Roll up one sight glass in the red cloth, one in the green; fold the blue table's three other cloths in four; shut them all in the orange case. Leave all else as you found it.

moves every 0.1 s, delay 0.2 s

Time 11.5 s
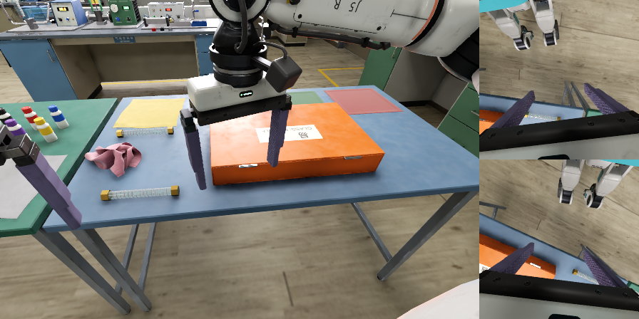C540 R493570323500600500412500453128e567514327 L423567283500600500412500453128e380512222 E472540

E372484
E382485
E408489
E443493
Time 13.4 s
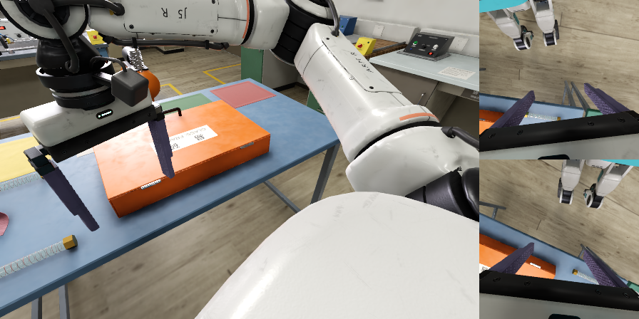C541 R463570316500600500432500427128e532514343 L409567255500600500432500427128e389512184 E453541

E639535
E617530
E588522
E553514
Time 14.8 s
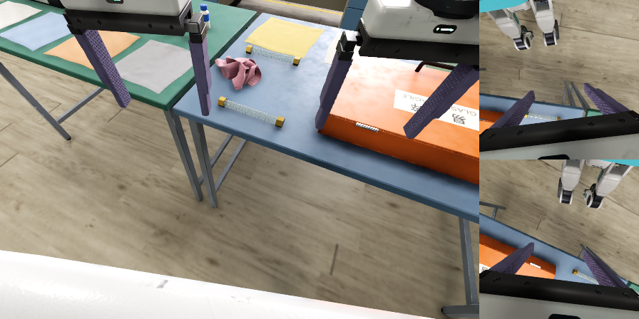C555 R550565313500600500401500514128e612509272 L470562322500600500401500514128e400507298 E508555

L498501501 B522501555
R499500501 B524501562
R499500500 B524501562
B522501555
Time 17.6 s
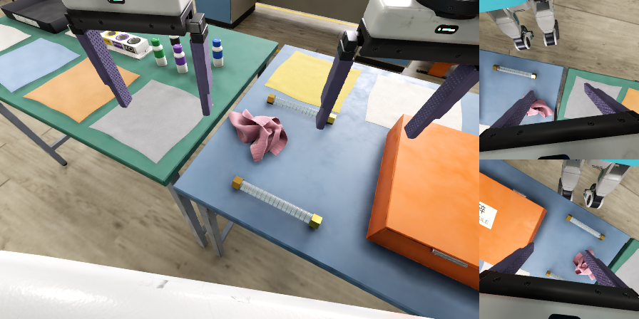C555 R550565313500600500401500514128e612509271 L470562322500600500401500514128e400507298 E508555

B514500434
B512500442
B510499452
B507499464
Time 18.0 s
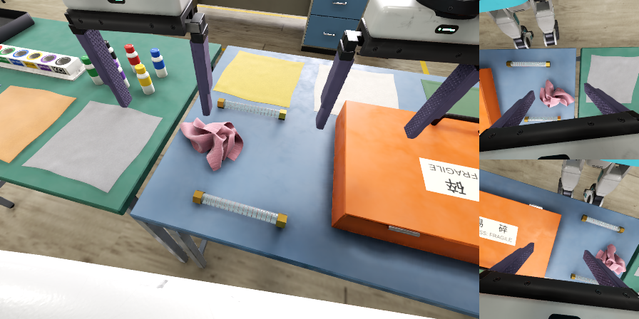C555 R550565313500600500401500514128e611509273 L470562322500600500401500514128e398507295 E508555

B505500476
hold
R498500500 L498500500
hold
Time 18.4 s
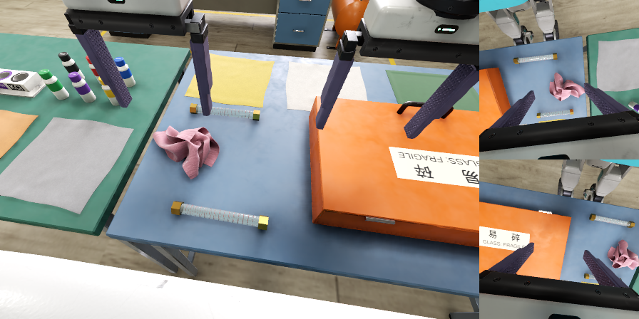C555 R550565313500600500401500514128e612509272 L470562322500600500401500514128e399507298 E508555

R500500500
hold
L500500500
hold
hold
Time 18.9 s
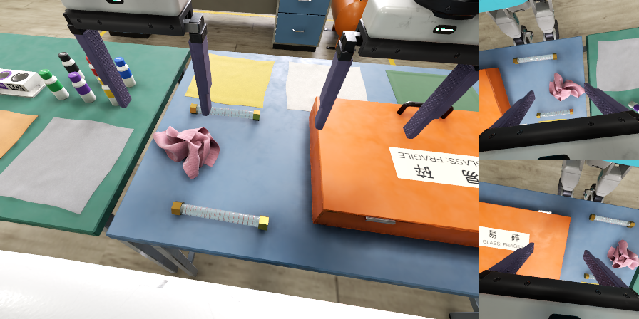C555 R550565313500600500401500514128e612509272 L470562322500600500401500514128e399507298 E508555

R498501499500502500495 L501501502500498500495
R494502498500504500489 L502503505500496500489
R489504497500508500500 L503505509500492500500
R485506495500511500484 L505507512500489500490
R481508494500514500500 L507508515500486500500
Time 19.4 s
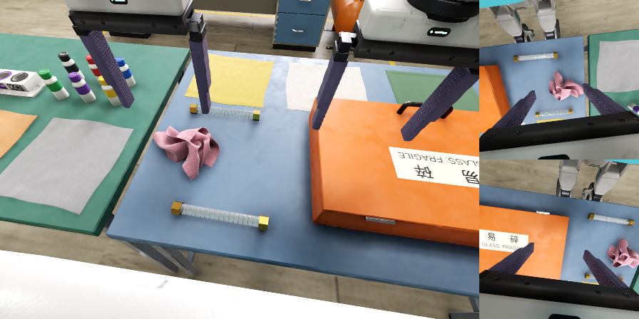C555 R547566312500600500402500521118e611509273 L470563324500600500400500507117e401508299 E508555

R479509493500517500495 L507509517500484500495
R478509493500517500500 L507510518500483500500
R477508493500517501495 L508510519501483500494
R477509493500518501500 L508510519501483500500
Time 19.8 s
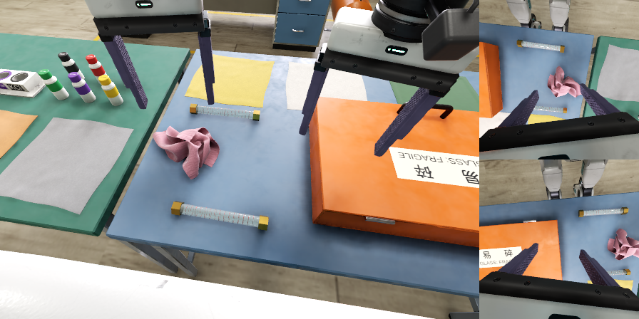C555 R540569309501600500408500540107e607508276 L473567330500600499401500487107e404508301 E508555

R477509492500518500494 L508510518500483500495
R477509492500517500500e484493508 L507510518500483500500
R477508493500517500495 L507510518501483500495
R478508493500517501500 L508510518501483500500e512500505
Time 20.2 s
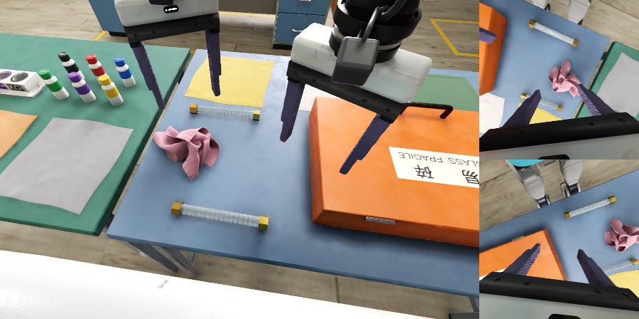C555 R528573306501600500424500565096e599506281 L477572339500600499409499459096e411510305 E508555

R478509493500517501495 L508510518501483499495
R478509493500518500500 L508510519501483499500
R477509493500518500494 L507510518500484500494
R477509493500517501500 L508510518500483500500
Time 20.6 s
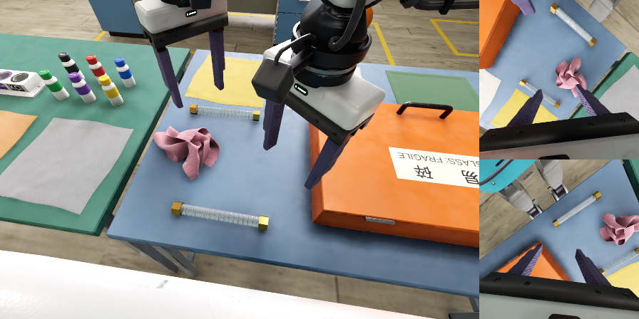C555 R519578303501600500444500583086e591504285 L480576348500600500422500437086e416511308 E508555

R478509493500517501495 L508510518501483500495
R478509493500517500500 L507510519501483500500
R477508493500517500495 L507510519500483500495
R477508493500518501500 L508510518500483500500
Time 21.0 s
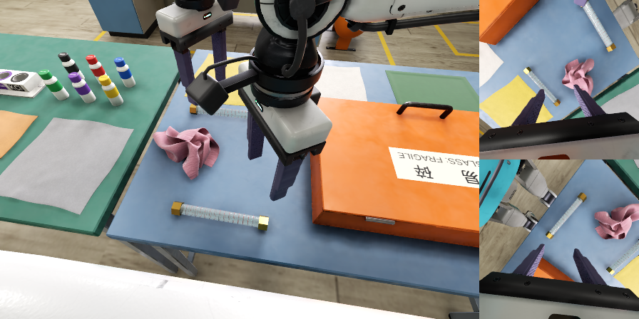C555 R510581300500600500465500593075e584504287 L483580354500600500439500421075e422513310 E508555

R477509493500518501494 L508510518501484500494
R478509493500517500500 L508509518501483500500
R478509493500517500500 L508510518501483500500
R480511493500516500500e478498502 L507513517501485500500
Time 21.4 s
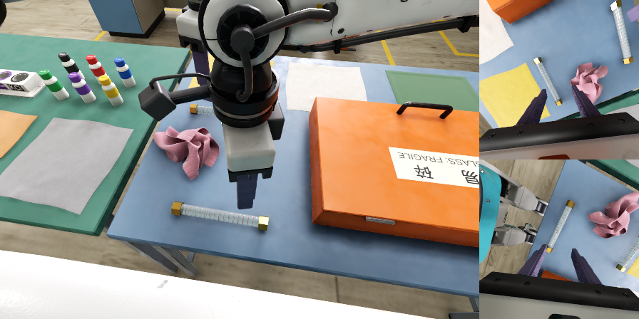C555 R500585297500600500490500600064e574503290 L486584363500600500461500408064e430516312 E508555

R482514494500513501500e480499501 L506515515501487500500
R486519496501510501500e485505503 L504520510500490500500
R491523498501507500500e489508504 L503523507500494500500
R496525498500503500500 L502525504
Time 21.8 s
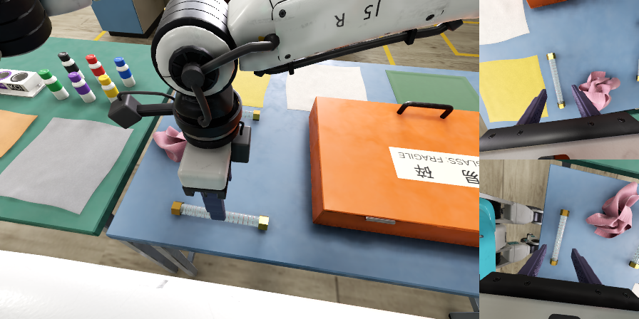C555 R491591294500600500514500599064e563503292 L489591370500600499483499401064e440521314 E508555

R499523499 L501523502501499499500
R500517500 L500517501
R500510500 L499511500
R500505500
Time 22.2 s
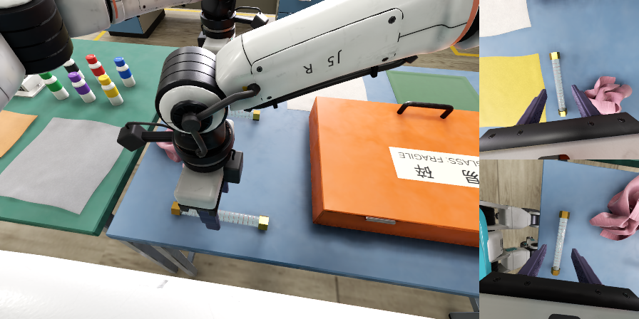C555 R490600294501600500517500599064e560507293 L490600371500600500486500401064e441525314 E508555

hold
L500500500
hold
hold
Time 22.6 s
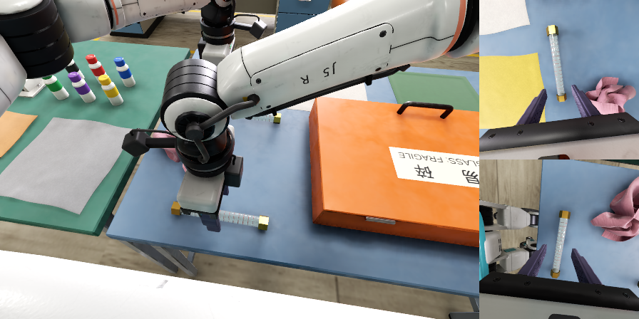C555 R490602294500600500517500599064e560508294 L490602371500600500486500401064e441527314 E508555

hold
R500501500500500500495 L505500498500500500495
R500502500500500500490 L512501497500500501490
R500504500 L523502495
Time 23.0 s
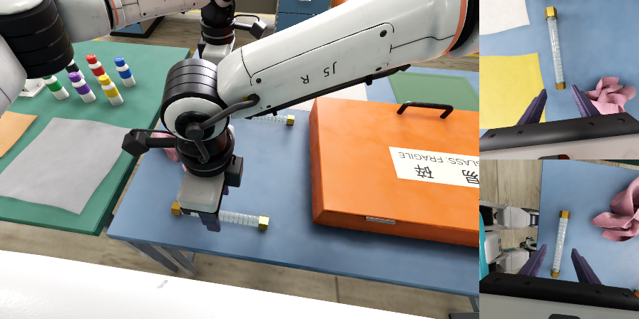C555 R490602294500600500517500599064e560508294 L490602371500600500486500401064e441527314 E508555

R501506501 L530503493
R500508500 L534505492500501500500
R500510500500500501500 L534508492
R500512500 L526512494
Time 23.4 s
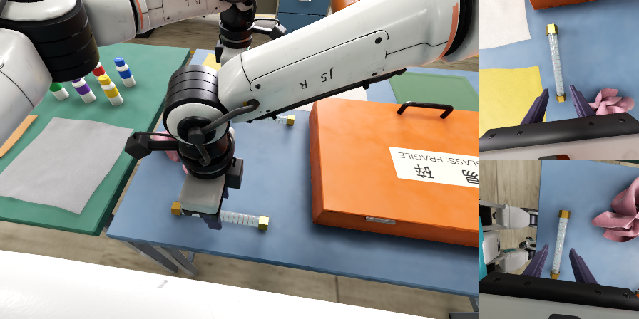C555 R490604294500600500517500599054e560509294 L500603368499600500486500401054e448528314 E508555

R500512500 L517514497
R500512500 L507515499
R500511500 L502514500
R500508500 L500511500
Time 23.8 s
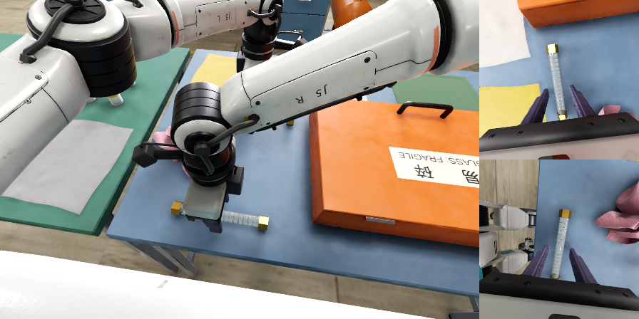C555 R490610294500600500517500599054e559512295 L510610366499600500485500401054e460532312 E508555

R500505501 L500507500
hold
R500501500
hold
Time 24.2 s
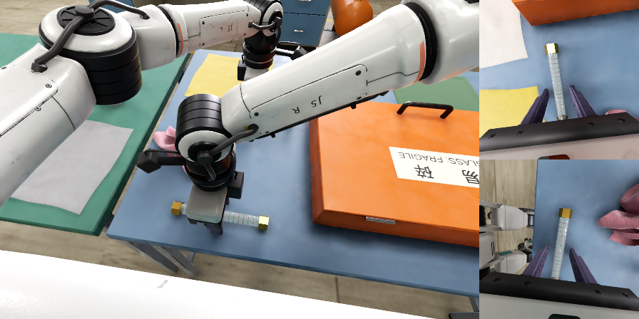C555 R490613294499600500517500599054e559514295 L510613366500600500485500401054e460534312 E508555

hold
R500500500500500500495 L500500500500500500495
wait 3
R500500500500500500495 L500500500500500500495
hold
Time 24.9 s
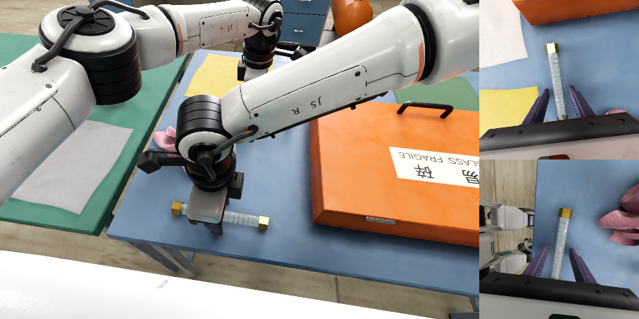C555 R490613294499600500517500599049e559514295 L510613366500600500485500401049e460534312 E508555

R500500500500500500495 L500500500500500500495
hold
R500500500500500500495 L500500500500500500495
hold
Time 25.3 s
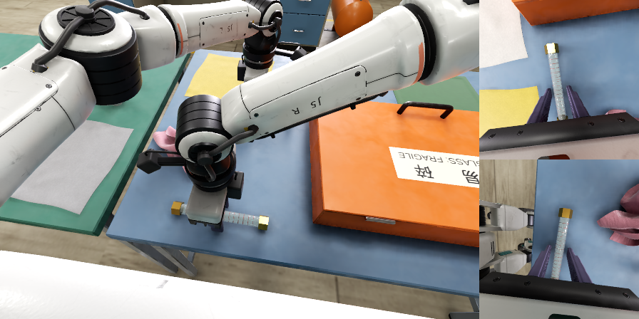C555 R490613294499600500517500599041e559514295 L510613366500600500485500401039e460534312 E508555

R500500500500500500495 L500500500500500500495
hold
R500500500500500500495 L500500500500500500495
hold
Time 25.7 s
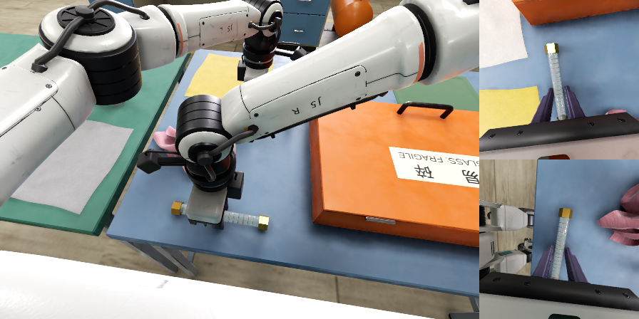C555 R490613294499600500517500599031e559514295 L510613366500600500485500401029e460534312 E508555

R500500500500500500495 L500500500500500500495
hold
R500500500500500500495
hold
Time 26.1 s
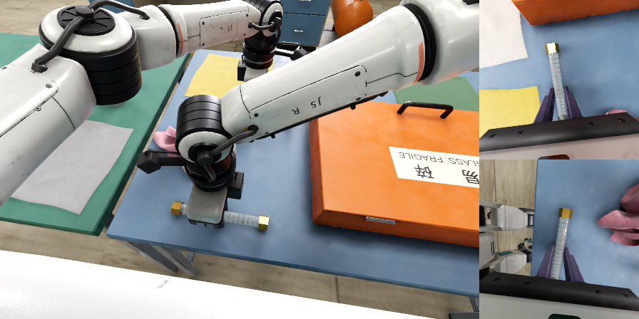C555 R490613294499600500517500599022e559514295 L510613366500600500485500401023e460534312 E508555

L500500500500500500495
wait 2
R501496500 L500497499
R502491501 L499494499
R504484501 L498487499
R506477501500499500500 L497482498
R507472501 L497478497
